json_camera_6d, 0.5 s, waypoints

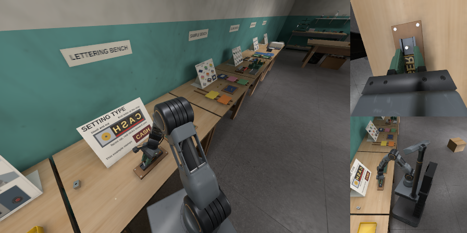R -174 267 708, -36 90 24, -75 -43 49, 24. Base. Camera 731, 0 -75 -66
{"arm": {"position": [-0.174, 0.267, 0.708], "rotation": [-0.549, 0.005, -0.836, -0.754, -0.435, 0.493], "gripper": 0.024}, "base": [0.000, 0.000, 0.000]}

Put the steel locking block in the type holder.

{"arm": {"position": [-0.173, 0.266, 0.709], "rotation": [-0.549, 0.011, -0.836, -0.755, -0.436, 0.490], "gripper": 0.039}, "base": [0.000, 0.000, -0.001]}
